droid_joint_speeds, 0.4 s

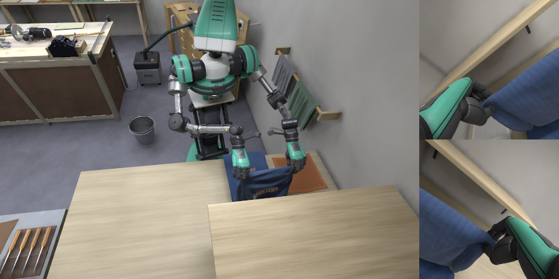R joints 59 17 -51 86 7 -81 55, 647 -76 276, 29 -6 -95, 94 -17 30, 3, tips 21 42 122, 21 62 126, 4 58 125, -12 53 122, -28 55 109. L joints 54 26 -36 81 28 -61 21, 685 158 279, 30 -5 -95, -94 15 -31, 5, tips 13 -41 123, 21 -60 125, 4 -62 126, -13 -58 122, -28 -57 109. Torso joints 332. Base. Camera 1050 -403 1126, -60 23 -77, 33 95 2

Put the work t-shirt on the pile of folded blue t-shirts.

[-0.14, 0.06, -0.04, 0.21, 0.00, -0.12, 0.07, 1.00, 0.000, 0.000, 0.000, 0.000, 0.000, 0.000, 0.000, 0.000, 0.000, 0.000, 0.000, 0.000, 0.000, 0.000, 0.000, -0.20, 0.12, 0.02, 0.25, 0.02, -0.09, 0.07, 1.00, 0.000, 0.000, 0.000, 0.000, 0.000, 0.000, 0.000, 0.000, 0.000, 0.000, 0.000, 0.000, 0.000, 0.000, 0.000, 0.000, 0.000, 0.000, 0.000]
